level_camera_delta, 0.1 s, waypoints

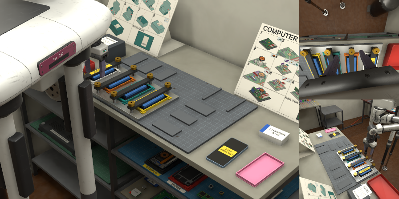R -225 950 1681, 0 100 0, -82 0 57, 62. Base. Camera 1929, -1 54 84, 100 2 0

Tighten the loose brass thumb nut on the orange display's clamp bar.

R498476487500500500518 B500500500
